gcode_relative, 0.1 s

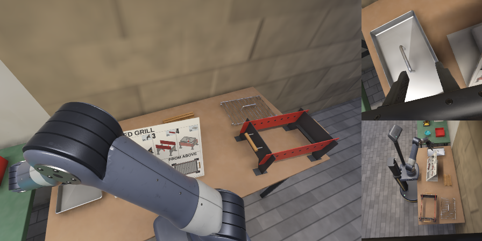R 426 414 171, 48 -10 -87, -17 -98 2, 50. Base. Camera 13 127 784, 61 -24 -75, -36 -93 0

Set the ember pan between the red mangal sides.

G91 G1 X8.4 Y9.1 Z-15.9 A0.3 B-0.5 C2.2 S50.3
